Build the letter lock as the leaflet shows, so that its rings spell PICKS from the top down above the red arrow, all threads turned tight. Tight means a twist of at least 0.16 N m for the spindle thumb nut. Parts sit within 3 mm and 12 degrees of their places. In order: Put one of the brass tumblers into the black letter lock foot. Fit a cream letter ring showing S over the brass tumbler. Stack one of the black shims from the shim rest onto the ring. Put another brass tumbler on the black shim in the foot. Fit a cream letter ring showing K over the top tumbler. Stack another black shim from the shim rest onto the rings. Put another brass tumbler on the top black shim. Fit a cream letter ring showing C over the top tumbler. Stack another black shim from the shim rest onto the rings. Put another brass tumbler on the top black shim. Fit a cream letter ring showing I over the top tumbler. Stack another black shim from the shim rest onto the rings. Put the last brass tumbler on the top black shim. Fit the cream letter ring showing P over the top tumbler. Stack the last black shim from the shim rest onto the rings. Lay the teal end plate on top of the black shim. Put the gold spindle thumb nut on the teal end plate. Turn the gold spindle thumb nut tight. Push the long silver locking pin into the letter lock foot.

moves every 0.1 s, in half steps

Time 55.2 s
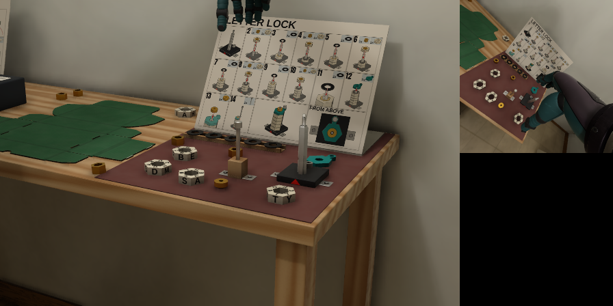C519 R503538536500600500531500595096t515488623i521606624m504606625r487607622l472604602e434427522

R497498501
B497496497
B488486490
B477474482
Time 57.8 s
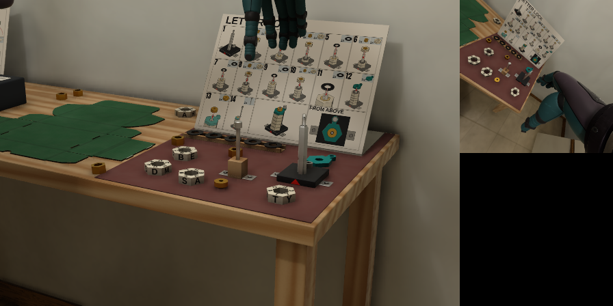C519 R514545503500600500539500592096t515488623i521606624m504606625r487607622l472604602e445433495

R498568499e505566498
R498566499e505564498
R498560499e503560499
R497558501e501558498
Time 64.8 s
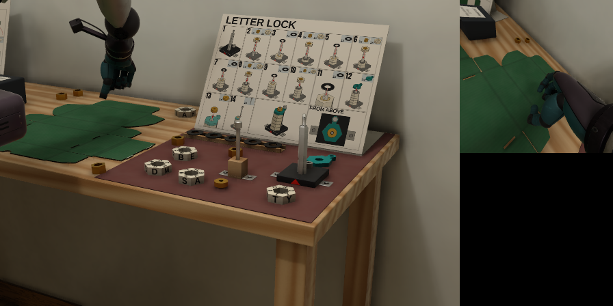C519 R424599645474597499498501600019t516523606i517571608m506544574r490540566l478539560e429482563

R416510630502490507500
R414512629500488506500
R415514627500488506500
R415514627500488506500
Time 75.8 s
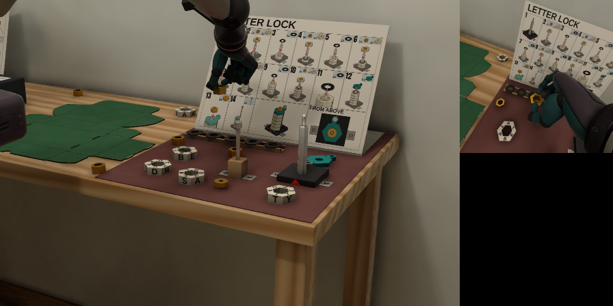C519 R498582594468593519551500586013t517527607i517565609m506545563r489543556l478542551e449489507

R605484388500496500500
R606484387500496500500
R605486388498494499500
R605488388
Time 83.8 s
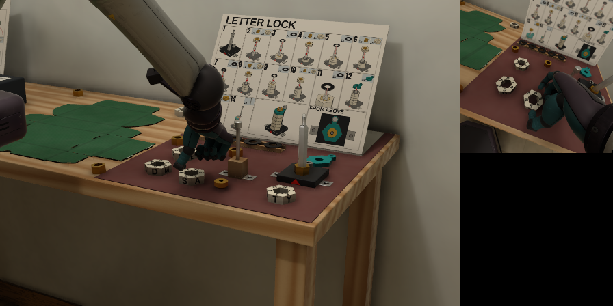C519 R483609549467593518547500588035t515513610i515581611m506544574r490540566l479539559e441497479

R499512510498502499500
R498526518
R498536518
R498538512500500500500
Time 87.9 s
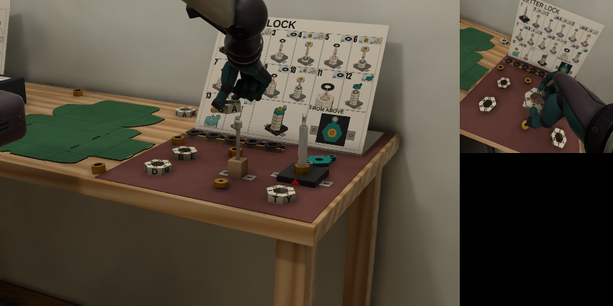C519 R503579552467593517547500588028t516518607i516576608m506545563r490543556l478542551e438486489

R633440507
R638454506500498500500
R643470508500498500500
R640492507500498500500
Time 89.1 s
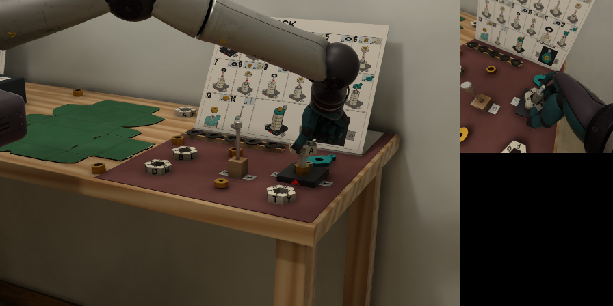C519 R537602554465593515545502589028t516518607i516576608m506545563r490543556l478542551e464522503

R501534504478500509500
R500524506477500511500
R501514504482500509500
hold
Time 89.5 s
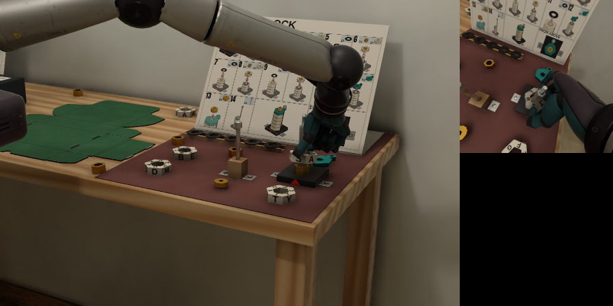C519 R537606554460592505545514588028t516518607i516576608m506545563r490543556l478542551e466526510

hold
R498498499498500499500
hold
hold
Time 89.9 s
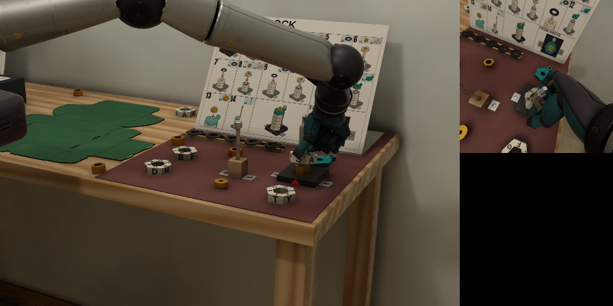C519 R537606554460592504545516588028t516518607i516576608m506545563r490543556l478542551e467526511

R496502499500498500500
R496508499
R496510499501498498500
R496510499501498498500
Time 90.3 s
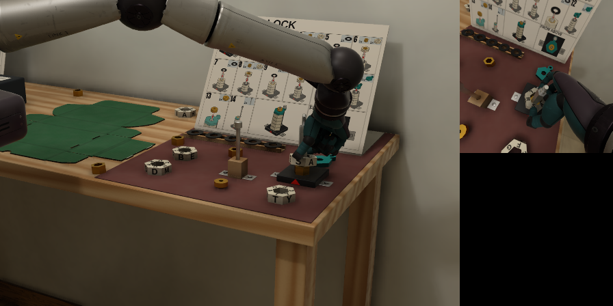C519 R537608554460592504544516588028t516518607i516576608m506545563r490543556l478542551e467527511

R497504497
R496502494
R494498494
R494498494
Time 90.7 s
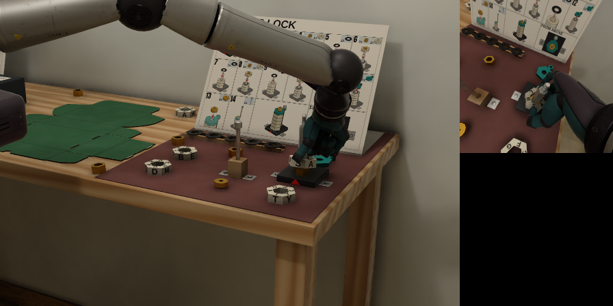C519 R537608553461592504544515589028t516518607i516576608m506545563r490543556l478542551e467527511

hold
R495498496505500498500
R496500494510500495500
R496500494515500493500
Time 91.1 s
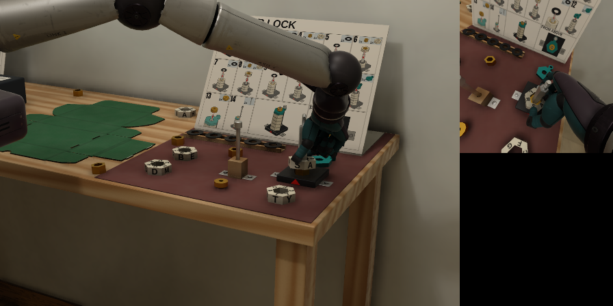C519 R537609553462592506544512589027t516518607i516577608m506545563r490543556l478542551e466526509

R496502494518500491500
R496502494518500491500
R495504496515500493500t499509498i502490497
R497504497511500493500
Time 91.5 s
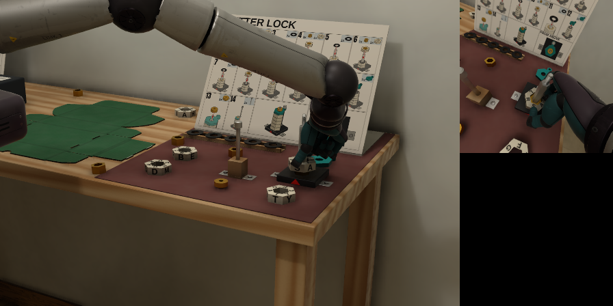C519 R537609553466593515544502590027t516518607i516577608m506545563r490543556l478542551e465527504

hold
hold
hold
hold
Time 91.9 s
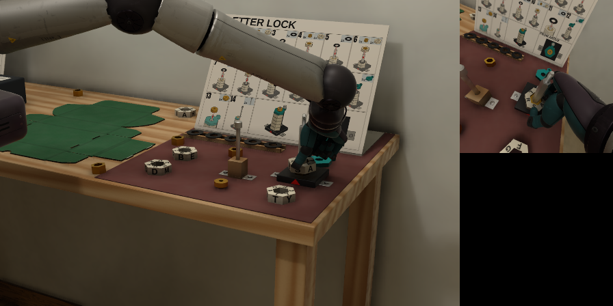C519 R537610553467593516544500590027t515518607i517576608m506545563r490543556l478542551e465527502

R498500499
R498504499
R498508499
R498510499
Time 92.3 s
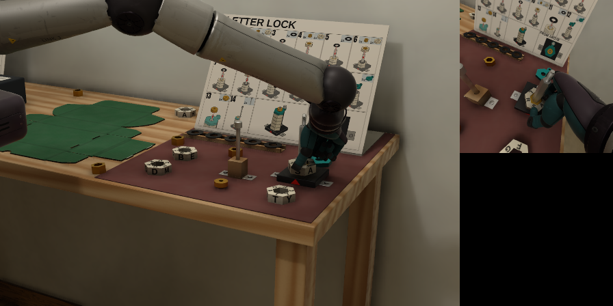C519 R537611553467593516544500590027t515518607i517576608m506545563r490543556l478542551e465527502

R498510499t501504499i501495499
Rt499500500i500499500
Rt499498501i499502500
Rt499495503i499505503
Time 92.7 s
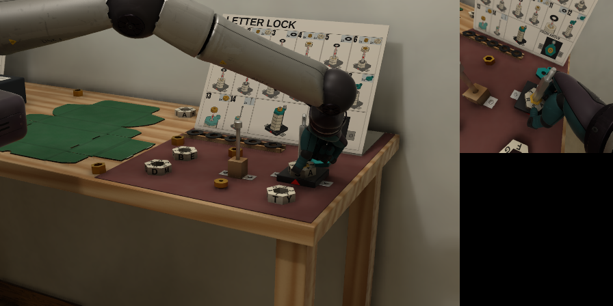C519 R537612553467593516544500590029t515517608i516578608m506545563r490543556l478542551e465528503

Rt499495503i499504504
Rm500500501
Rt500499501i500500501m500499505r500499502l500500503
hold
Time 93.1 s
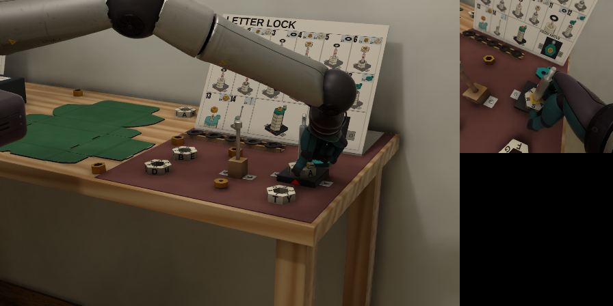C519 R537612553467593516544500590035t514513611i516581612m506544566r490543557l478542553e465528503

Rl500499501
Rr500500502l500499501
hold
Ri499501500r500500502
Rr500499501l501499501
R496490501
R497476501i500501500
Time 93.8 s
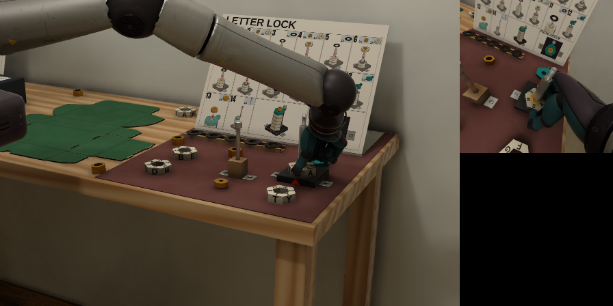C519 R537612553467593516544500590034t514513611i515581612m506544567r490542560l478540555e465528503

R498452499
R498424499m500500503r500500502l500500502
R498398499t501502500i500497500m500500507r500499506l501499505
R498378499t501511498i501488497m500500504r500499504l501499503
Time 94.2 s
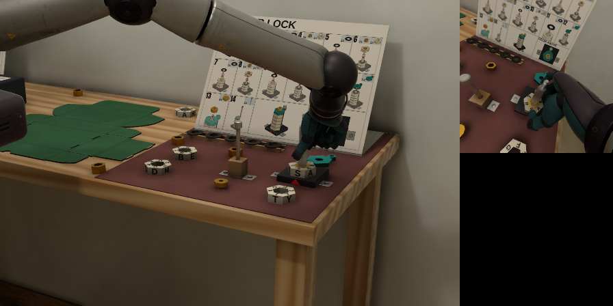C519 R537602553468593516544500590034t515513611i515581612m506544571r490541563l479540557e464522502

R496368505500504500500t501503499i501496499m500500503r500499503l500499502
R493362514500510500500t501511498i502489497m500500499r500500499l500500499
R487376531500520500500t501497497i500503498m500500501r500500501l500500501
R480404550500532500500
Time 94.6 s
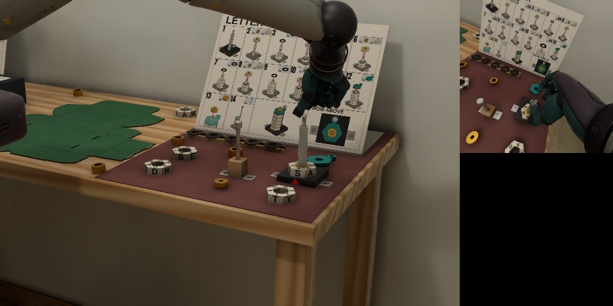C519 R536582555468593518548500588020t516522608i517571608m506544573r490540564l479539559e460509502

R475442565500540500500e454412505
R474476574499546497500m500500501e458424511
R473504575499548497500
R473524577497548497500
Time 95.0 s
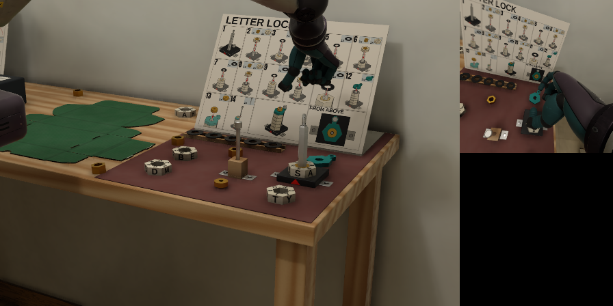C519 R533575566474593524567500574028t516517607i516576608m506544574r490540566l479539560e453496504

R473540577497548497500
R473552577497548497500
R473562577499550497500
R473568577499550497500
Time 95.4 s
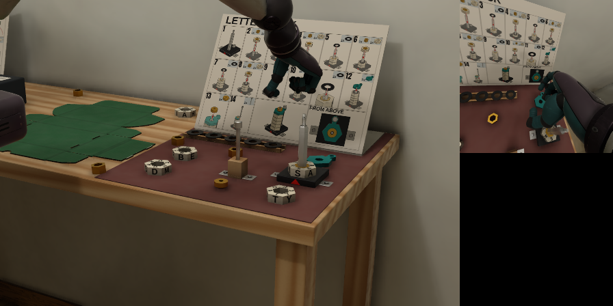C519 R530583579481594528584500554028t516517607i516576608m506544574r490540566l479539560e450490512

R473574577497550497500
R473580577496548499500
R474586574496546499500
R476588568497542497500
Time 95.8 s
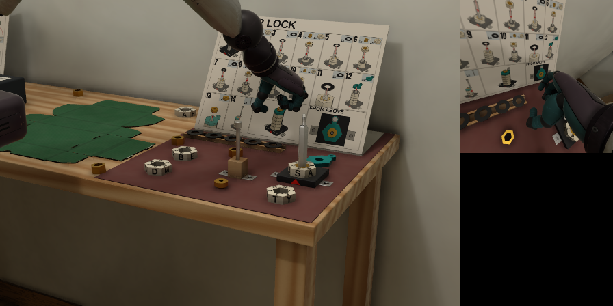C519 R526596591489595531595501530028t516517607i516576608m506544574r490540566l479539560e450489529

R479580554497534497500
R484566539497526497500
R488548521
hold
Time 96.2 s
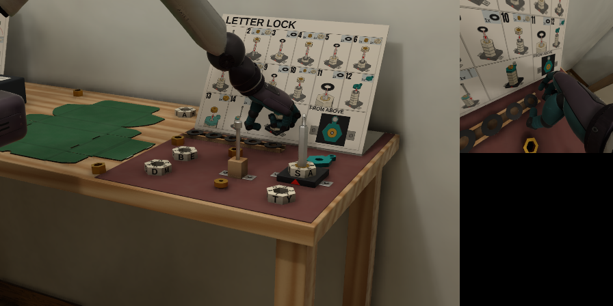C519 R524607599495595531599500515028t516517607i516576608m506544574r490540566l479539560e450493545

R497512503
R497502501500502500500
hold
hold
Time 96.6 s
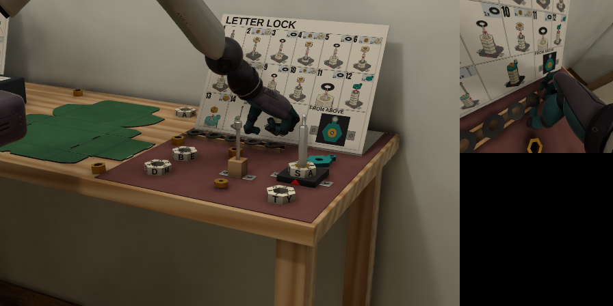C519 R524609599496595531599500513028t516517607i516576608m506544574r490540566l479539560e450494547

R498498499
R502506501
R509520505
R513532507
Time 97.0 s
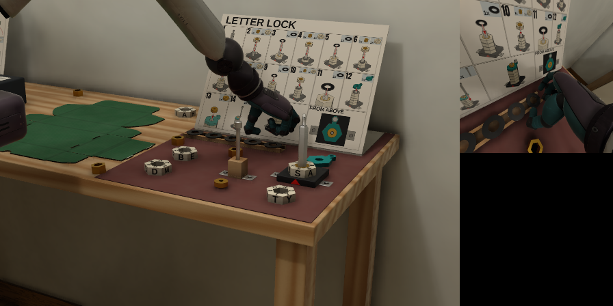C519 R524610599496595531599500513028t516517607i516576608m506544574r490540566l479539560e450495548

R511538506
R504534501
R500524500
hold
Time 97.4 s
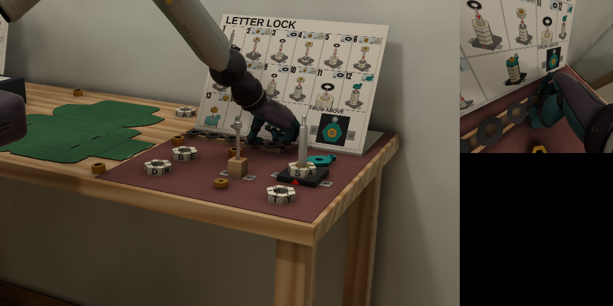C519 R526616600496595530599500513028t516517607i516576608m506544574r490540566l479539560e453499548

R498506499
R498502499
Rt501505500i501495500
Rt500505500
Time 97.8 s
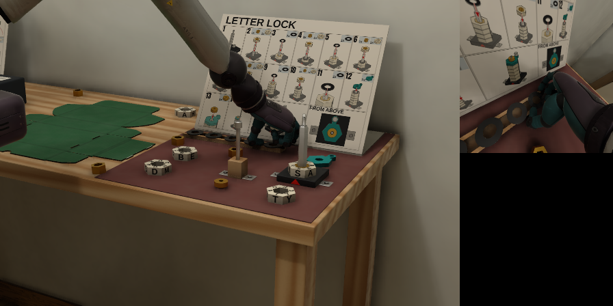C519 R526616600496595531599500513025t517519607i517574608m506544574r490540566l479539560e453500548

Rt500505500i500495500
Ri500495500
Rt500502500
Rt500502500
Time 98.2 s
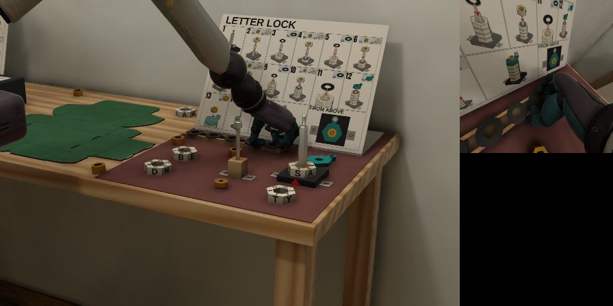C519 R526616600496595531599500513020t517521607i517569608m506544574r490540566l479539560e453500548

Rt500502499i501496498
Rt500510497i502488495m500500497r500500498l500501498
Rt501518494i504482491r500500497l501500497
Rt501517494i503482491m500500497l501500497
Ri503482492m500500497r500500497l501500497
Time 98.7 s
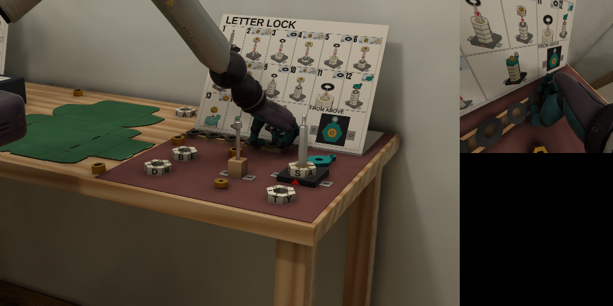C519 R526616600496595531599500513020t517522607i517569608m506544571r491540563l479539557e453500548

Rt501516494i502483492m500500497r500500497
Rt501515495i503484493m500500497l500500498
Rt501513495i502485493m500500497r499500497l500500498
Ri502486494m500500497l500500498
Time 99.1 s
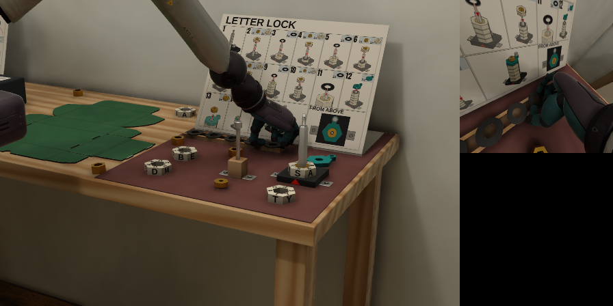C519 R526616600496595531599500513020t517522607i518569608m506544567r490540559l479539554e453500548

R496500499t501511496i502487494m500500497r500501497l500501498
R497494497m500500497r500501498l500501498
R498482495m500501498
R500462487500496500500t501509497i501489496m500501498r500501499l500501499
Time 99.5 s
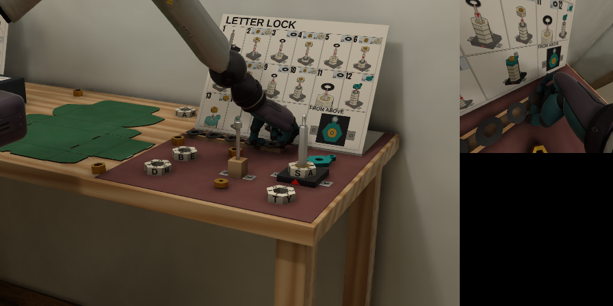C519 R526615600496595531599500513020t517522607i518569608m506544564r490541557l479541552e453500548

R505438474500492500500t500505498i500492497
R511414451500486500500t501504498i500494498r500501499l500501499
R516400429500482500500t500504498r499501499l500501500
R521394410500478500500m500500501r499501500
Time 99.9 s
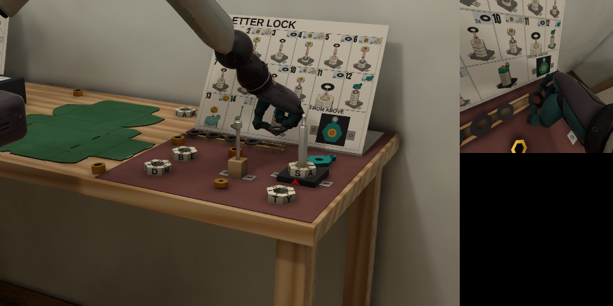C519 R528603593493595530598500520020t517522607i517569609m506545563r490542556l478542551e451493539

R523394400500474500500t500503498
R525400392500470500500r500500501l501499501
R527404387502468501500m500500501
R527414380502466501500t500504498i501493497
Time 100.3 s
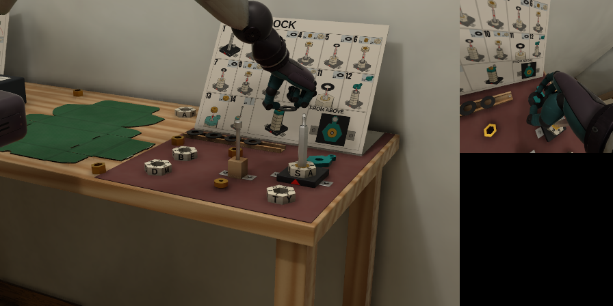C519 R532587576489595529594501535020t517522607i517569609m506545564r490542557l478541552e449487520

R529424376503466499500t500503498i501494497
R525450380501468498500
R523478392500472500500t500504498i501493497m500500499
R516504423500480500500t500503498i501494498
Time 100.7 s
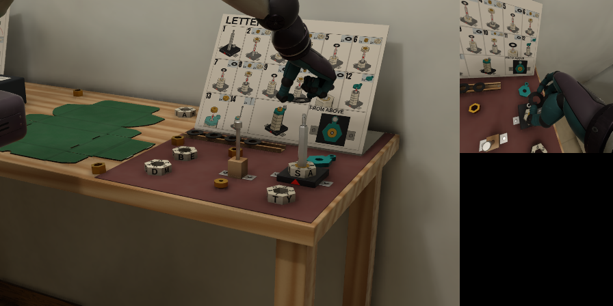C519 R536580558484595527586500550020t517522607i517569608m506545564r490542557l479541552e448489504

R510522453t500504498
R504522478500494500500
R499514491
hold
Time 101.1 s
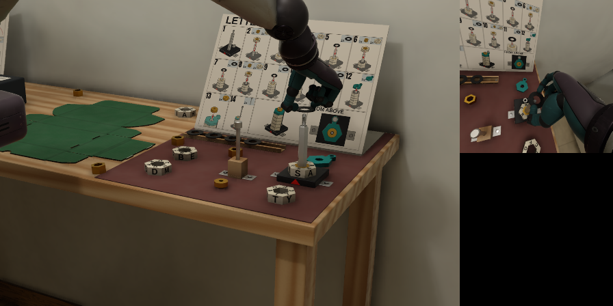C519 R537583554483595526584500554020t517522607i517569608m506545563r490542557l479541552e449493500

hold
hold
R497514501
R497528501
R497540503
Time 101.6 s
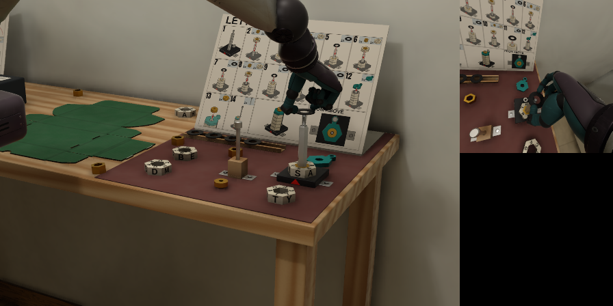C519 R537585554483595526584500554020t517522607i517569608m506545563r490542557l479541552e450494499

R497542501
R497544501
R496546501
R498556499
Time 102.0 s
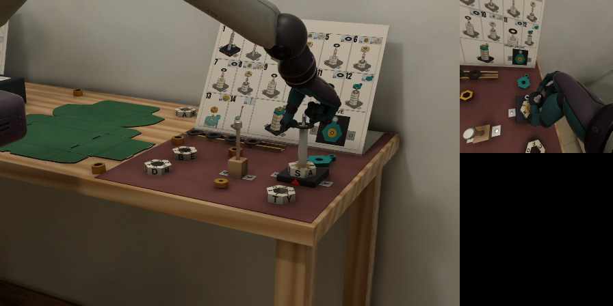C519 R537592554483595526584500554020t517522607i517569608m506545563r490542557l479541552e452498499

R498570499
R498582499
R498584499
R496570501
